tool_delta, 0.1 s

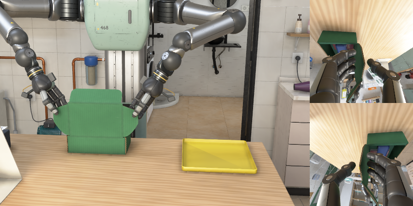R -361 423 1508, 53 82 -23, 16 17 97, 28, tips 0 -24 145, 23 22 146, 0 22 146, -23 22 146. L -66 424 1493, -55 82 -15, 3 -17 -99, 27, tips 0 24 145, 23 -22 147, 0 -22 147, -23 -22 147. Base. Camera 595, 0 25 97, 100 -1 0

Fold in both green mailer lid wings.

R500500501500501500492t500503500i500496500m500497500r500497500 L500500500500500499489t500494500i500504500m500506500r500506500 B500500500
